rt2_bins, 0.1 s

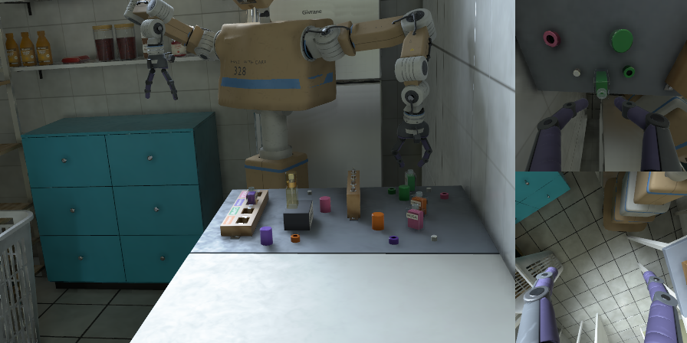R 308 -268 307, 0 0 -100, 0 100 0, 126, tips 0 -74 146, 0 74 147. L 85 589 91, -21 -15 -97, 57 -82 0, 38, tips 0 28 146, 0 -27 147. Base. Camera 1704 1317 581, -74 -61 -27, -62 78 -7

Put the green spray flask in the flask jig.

0 128 128 128 128 128 128 0 128 128 128 128 128 128 128 128 125 128 128 127 178 128 128 128 128 128 128 128 128 128
